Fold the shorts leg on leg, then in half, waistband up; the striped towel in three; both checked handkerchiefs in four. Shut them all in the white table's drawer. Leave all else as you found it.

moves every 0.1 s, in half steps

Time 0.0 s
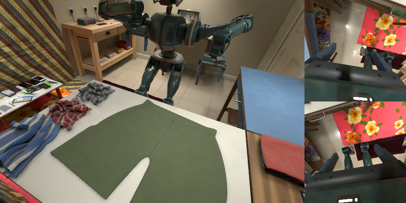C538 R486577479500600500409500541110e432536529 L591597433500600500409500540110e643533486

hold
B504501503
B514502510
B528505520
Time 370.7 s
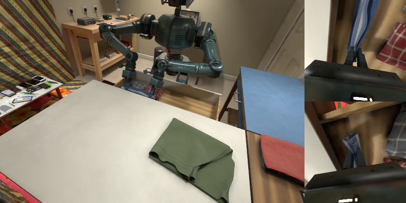C538 R472639456486593466534537586012e429568526 L512640438472592473536536586012e602587444

R504540511e502514499 L506540511
R503536509502500499500 L505536509502500499500
R503528508 L503528508
R503524508502500499500 L503526508502500499500
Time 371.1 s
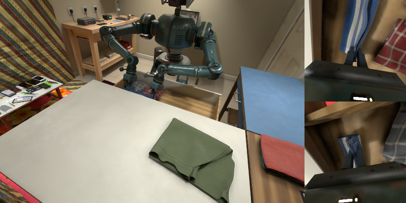C538 R473647458487593467535536587012e430571526 L513647441472592474537536586012e603590445

R502520506502500499500 L504520505502500499500
R501516504 L503516503
R501512502502500499500 L503512501502500499500
R501510502 L501510502
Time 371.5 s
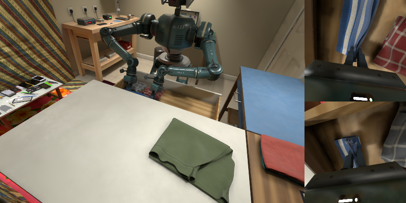C538 R473650459487594468535535587012e430573526 L513651442473593475537534586012e603592446

L501508502
R501504502
hold
hold
R498502501
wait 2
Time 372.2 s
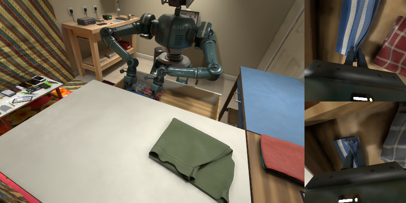C538 R473651459487594468535535587012e430573526 L513651442473593475537534586012e603592446

L503502501
R501502504498500501500 L503502503
R503502508496500501500 L504504507496500501500
R504500511494500502500 L506502511494500502505
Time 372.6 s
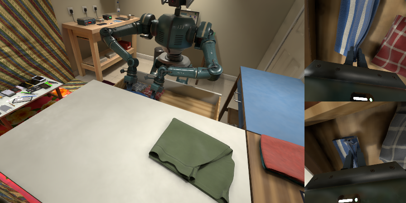C538 R474651460487593466535537586012e430574526 L514652443472592473537536586012e604593446

R504500511494500502500 L506502513492500503500
R504502511493500504500 L506500513492498503500
R506502511493500504500 L506502513492498503500
R504500511492500503500 L504502511492500503500
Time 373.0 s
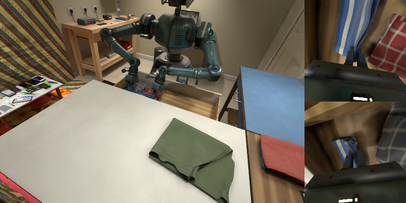C538 R475651463485591462534541585012e429575528 L515652446470590469535541584011e605594447

R503504509492500503500 L504504511491500503500
R503508508491500503500 L505506509491500503500
R504512507493500504500 L504512507492500503500
R503512508493500504500 L504514505494500502500
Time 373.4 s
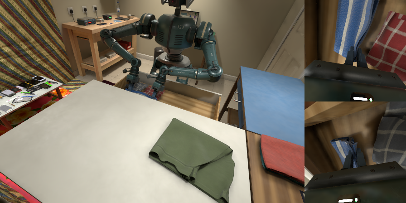C538 R475653464482588457533547582012e429577529 L516653447468588464535546582011e606596448

R501510504 L502512506496500501500
R501508502498500501500 L503508503
L503506501
hold
hold
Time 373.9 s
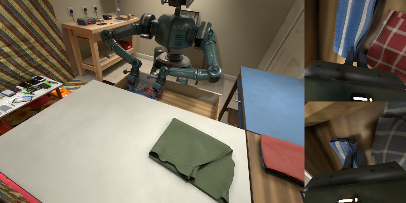C538 R476654465482588455532548581012e429578530 L516654448467587462534548581011e606597448

R499502503500500500510 L503506501499500498510
R498504501500500500512 L500508500499500498513
R499504496 L499506498
R497500491500500500509 L497502492502500499510
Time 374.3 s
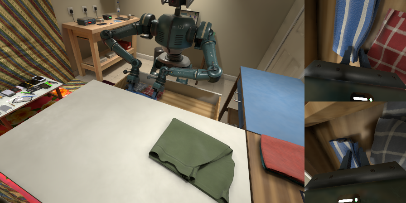C538 R475654464482587455532548581028e429578530 L516654447467586461534549580028e606597448

R496498489 L497502491
R497502492500500500508 L498504494502500499508
R497500491 L497504492
R498502494 L499506496
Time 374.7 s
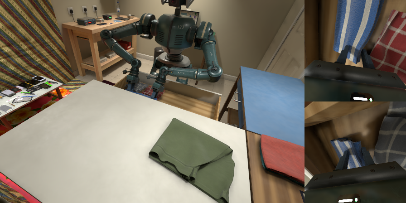C538 R475654463482588455532548581040e429578529 L515653446467587462534548580039e606596448

hold
L499504496
R499498498 L500502500
R501494502 L503498503
R505484509 L507488508
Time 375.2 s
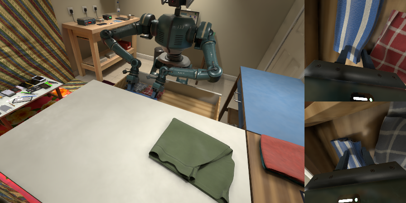C538 R475653463482588455532548581040e429577529 L516653446468587462535548581040e606596448

R507476515e495484504 L509476514
R506468517 L510466516
R506464517 L511464515
R507460515502500499500 L513460513502500499500
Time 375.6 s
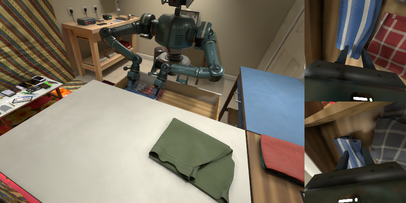C538 R476647467482587455532549581040e428574531 L518647449468587462535548581040e608594447

R508458510504500499500 L513458508504500499500
R509454508506500498500 L512454504506500498500
R510452505508500497500 L514450504508500497500e506468487
R511450502509500497500 L513448502509500497500
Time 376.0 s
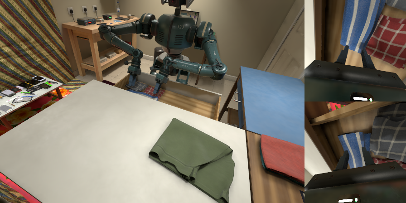C538 R478638468483589458533545583040e427569531 L521638451469588465535545582040e609589445

R513454500508500497500 L513454500507500496500
R510464499506500498500 L508464499505500496500
R506478498 L504478499504500499500
R501488497 L502490499
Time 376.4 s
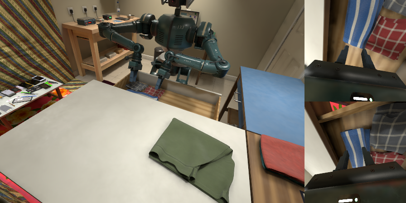C538 R480630468485591462534541585040e427565530 L523631451471590469536541584040e610585443

hold
hold
L499500498
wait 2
R501498497 L501496497
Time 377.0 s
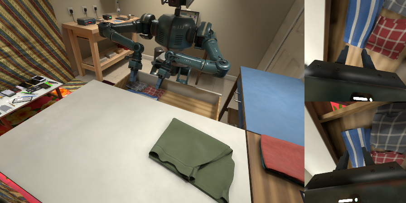C538 R480629468484591462534541585040e427565529 L523630450471591469536540584040e611585443

R503494495501500497500 L503492495
R505486490501502497500e505486490 L504486488501500497500
R508478485503502497500 L509480482503502497500
R509470478503502497500 L511470475503502495500
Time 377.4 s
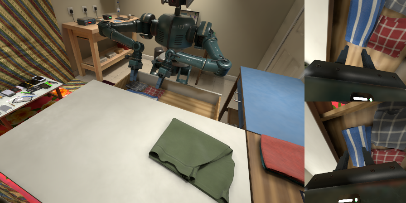C538 R481627466486592463535540585040e428563528 L524627448471591470537539584040e612582443

R510466473504502494503 L513466470504502494503
R512460466504502492500 L514458461504504494500
R516458459504504492503 L518456454504504494500
R519460456506504494500 L517456450504504494500
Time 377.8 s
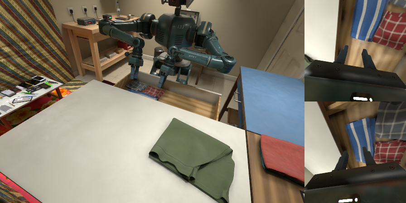C538 R484619459489593466539535585044e430559523 L527619440475593473540535584043e615576442

R518464454506504494500 L517464450506504492500
R518472454506504492500 L516472446506504492500
R519482451504504492500 L515480444504504492503
R519488449504504492503 L514486442504504494500
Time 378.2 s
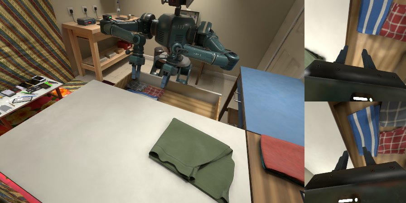C538 R487613450493595470543529585044e435557516 L530613429480595478545529584045e616572441

R518492447502504493500 L514490442503506495500
R520494447502504493500 L514494440503506495500
R521496444502504493500 L513494439503506495500
R521496442503504495500 L512494437503506495500
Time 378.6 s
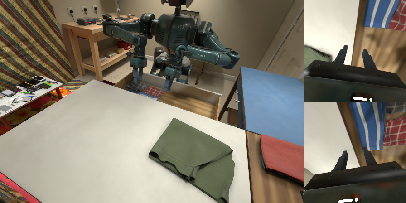C538 R491611438497596473547525585047e442558508 L533611417483597481549525583046e616570441

R519496443501506496500 L512494437503506495503
R520496440500506494500 L511496433501506496500
R522496440502504493503 L510496431501506496500
R521498438502504493500 L508496432503506495500
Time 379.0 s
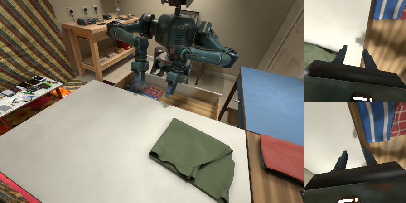C538 R495611428500597474551522583048e451558500 L535610405485597483554522581049e612568440

R519498439501504496500 L507498434503506495500
R519498443501504496500 L507498439501506496500
R517498450501504496500 L507498445501506496500
R514498459501504496500 L505498454
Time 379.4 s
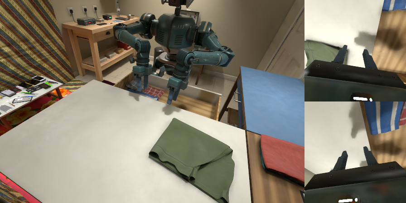C538 R499610414504597476554519582050e462559493 L537610390488598486559518579049e605566440

R510498467 L502500463499502498500
R507500477499502498500 L502500476499502498500
R504500486 L501500485
hold
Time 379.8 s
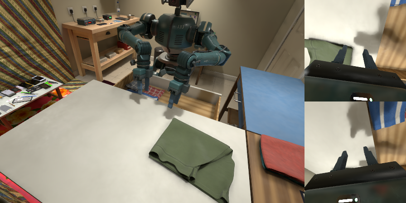C538 R501610409505597476556517581050e468559491 L537610384489599487560517578049e601565440

hold
hold
B500501500
B501504500
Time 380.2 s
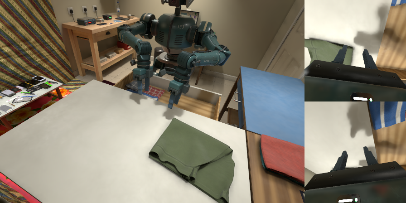C538 R501610409505597476556518581050e468559490 L537610384489598486560517578049e601565440

B502509500
B503515500
B504520500
B506524501
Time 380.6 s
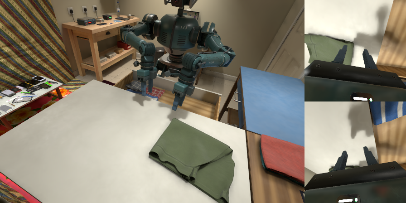C538 R507610405505597476556518581050e472559487 L543610380489598486560517578049e605565436

B507527501
B507531501
B508534500
B508536500
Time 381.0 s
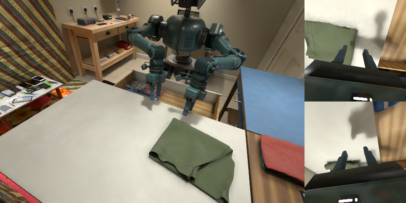C538 R516610398505597476555518581050e483559479 L553610373489598486560517578049e616565429

B509538501
B509539501
B509539501
B509539501
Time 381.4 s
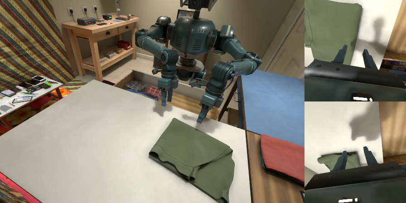C538 R532610387505597476555518581050e496559470 L568610362489598486560517578049e630565419

B508537501
B508535500
B507533500
B507530501
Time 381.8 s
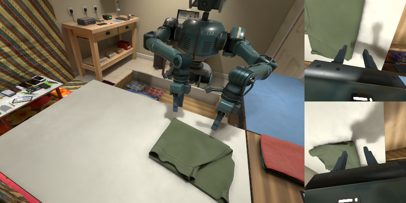C538 R544610378505597476555518582050e509559461 L580610354489598486559517579049e642565410

B506526501
B505522500
B504517500
B503513500
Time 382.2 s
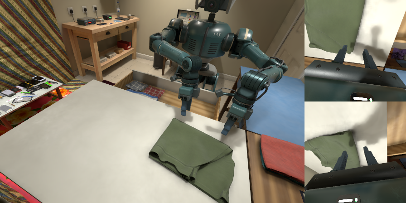C538 R551610373505597476555518582050e517559455 L588610348489598486559517579049e650565405

B502507500
hold
hold
hold
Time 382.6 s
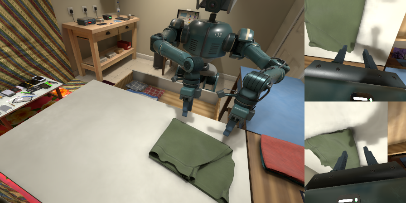C538 R552610372505597476555518582050e518559454 L589610348489598486559517579049e652565404

hold
R499506498 L499506498
R496512495 L496514495
R492524490502500499500 L491526492
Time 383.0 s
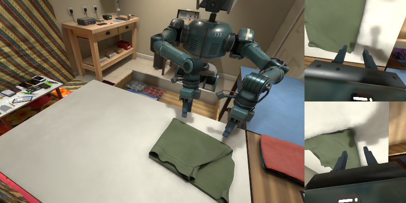C538 R552612372505597476555518582050e518560453 L588612347489598486559517579049e651566404

R490532484 L488534489502500499500
R490540482502500499500 L487540487
R490540482502498499500 L487542486501500497500
R490538484501498497500 L489542487501500497500
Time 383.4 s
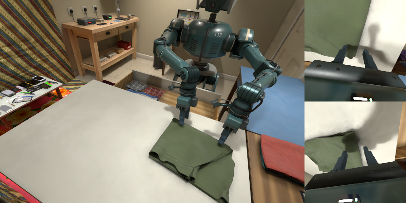C538 R549620368506597478555516582050e523564452 L585620345491599488560515579049e645569404

R491532486501500497500 L490536489
R493528492502500499500 L496528493502500499500
R499522496502500499500 L497522497
R499518498 L499518498
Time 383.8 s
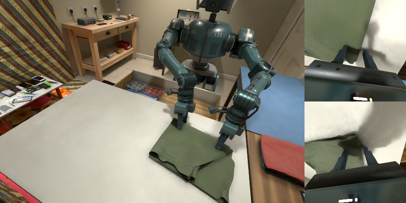C538 R548625367507598479555514582050e527567451 L584625343491599489560514579049e640571405

R499514498 L497516499
R500512500 L500512500
R500508500 L500508500
hold
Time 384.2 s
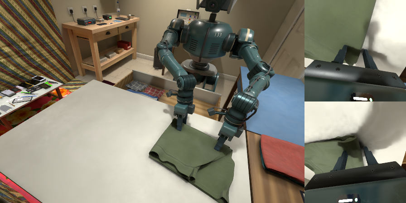C538 R548627366507597479555514582050e527568451 L584628343491599489560514579049e640572405

R500504500 L500504500
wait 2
R499504498502500499495 L499504498499500498495
R497506497500500500500 L497506497
R499506496500500500495 L496506495500500500495
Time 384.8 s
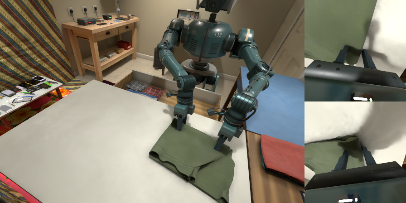C538 R548627366507597478555514582045e528568451 L584628343491599488560515579044e639572406

R496506495500500500500 L496504495
R498506494500500500495 L496506495501500502495
R496506495498500501500 L496504495498500501500
R499506496498500501495 L496506495498500501495
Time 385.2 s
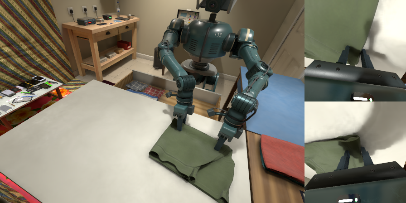C538 R547627365506597477555516582036e528568451 L583628342490599487560516579035e638572406

R496506495496500501500 L496506495497500503500
R496506495497502503495 L496506495497500503495
R496506495497502503500 L498506494497500503500
R498506494496502501495 L496506495497500503495
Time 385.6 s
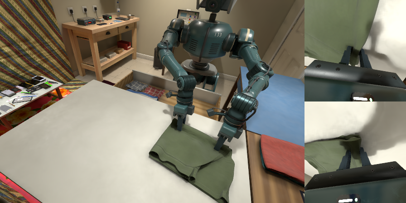C538 R547627364504597475555519581027e528568451 L583628341488598485559519578026e639572406

R496506495494502502500 L496506495495500504500
R496508493493502504495 L496506493493500504495
R496506493493500504500 L496506493493500504500
R494508496497500503495 L498506494495500504495
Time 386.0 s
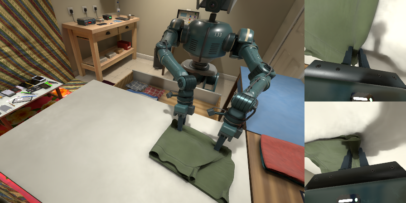C538 R547627363501595470555525580020e525568451 L582628340485597480559525577019e642573405

hold
R497506499500502500495 L499508498500500500495
hold
R497508499500500500495 L499508498502500499496
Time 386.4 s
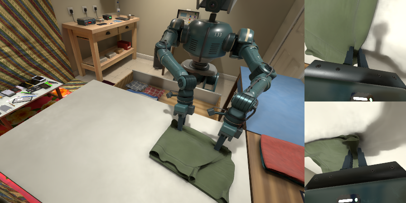C538 R546627363501595469555526579015e525568451 L582628340484596479558526577014e643574405

hold
hold
hold
R497506499502500499496 L500506500500498500496
R496504501503500501505 L501502502
